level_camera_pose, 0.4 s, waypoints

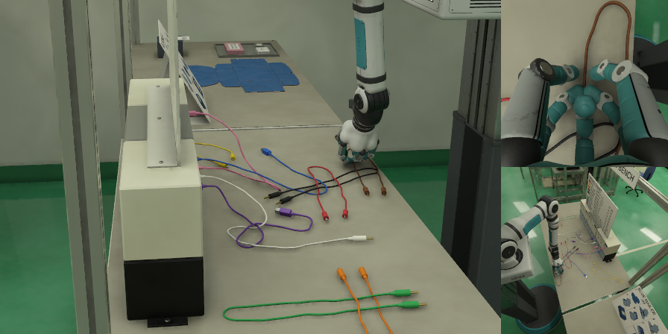R 279 701 1952, -9 83 55, 69 45 -57, 20, tips 0 -25 147, 23 -7 147, 3 7 142, 13 -17 93, -9 -1 143. Base. Camera 716, 0 35 94, 100 0 0
R570675738491583555569545443020t500500500i500500500m500500500r500500500l500500500 B500500500

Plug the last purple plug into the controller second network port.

R562675745478583552579546460019m499499499l501501499
